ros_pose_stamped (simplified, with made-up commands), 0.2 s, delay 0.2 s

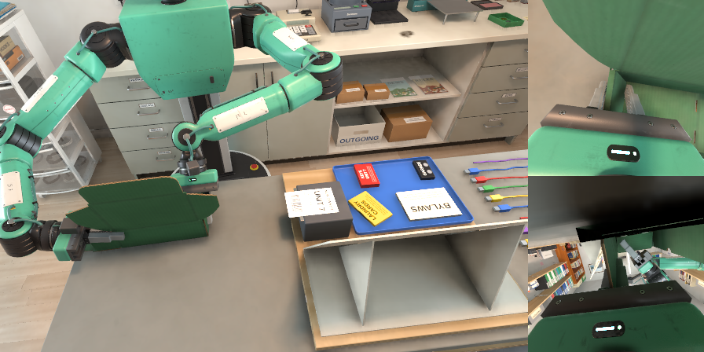R 680 -199 56, 5 98 -20, -100 5 -2, 3. L 665 -10 37, 58 -4 -82, -6 -100 1, 35. Base. Camera 1164 91 659, -70 9 -71, 18 98 -5
right_pose: {position: {x: 0.6799, y: -0.1991, z: 0.0564}, orientation: {x: -0.538, y: 0.556, z: 0.431, w: 0.464}}
right_gripper: {position: 0.0026}
left_pose: {position: {x: 0.6652, y: -0.0101, z: 0.0371}, orientation: {x: 0.952, y: -0.029, z: 0.303, w: 0.013}}
left_gripper: {position: 0.0350}
base: {forward: 0.0000, left: 0.0000, turn_left: 0.000}

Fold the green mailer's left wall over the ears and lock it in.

right_pose: {position: {x: 0.6798, y: -0.1999, z: 0.0547}, orientation: {x: -0.542, y: 0.556, z: 0.430, w: 0.461}}
right_gripper: {position: 0.0000}
left_pose: {position: {x: 0.6662, y: -0.0023, z: 0.0466}, orientation: {x: 0.953, y: -0.027, z: 0.302, w: 0.012}}
left_gripper: {position: 0.0096}
